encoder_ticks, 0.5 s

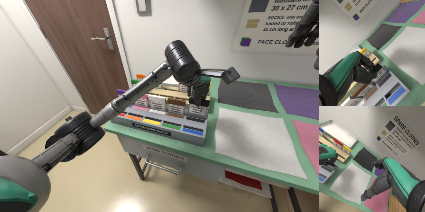R joints 105 41 -52 108 -111 110 -126, 511 -145 1129, 0 0 -100, 100 0 0, 96, tips 15 -12 123, 21 106 124, 4 106 125, -13 107 122, -28 104 102. L joints 67 26 -46 111 38 -93 40, 550 34 934, 5 -4 -100, -96 28 -6, 3, tips 16 -35 124, 22 -55 125, 5 -52 125, -12 -49 121, -28 -52 109. Torso joints 179. Base. Head 20 30. Camera 176 31 1231, 69 30 -66, 33 -94 -7
3240,2518,1459,3272,787,3296,615,96,15,-12,123,21,106,124,4,106,125,-13,107,122,-28,104,102,2812,2346,1525,3314,2478,992,2506,3,16,-35,124,22,-55,125,5,-52,125,-12,-49,121,-28,-52,109,179,0,0,2048,2276,2389

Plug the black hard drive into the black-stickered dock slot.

3240,2519,1459,3271,787,3296,614,96,15,-12,123,21,106,124,4,106,125,-13,107,122,-28,104,102,2786,2353,1514,3316,2461,1019,2506,0,12,-63,111,19,-37,116,5,-46,123,-12,-47,120,-28,-52,109,179,0,0,2048,2275,2389
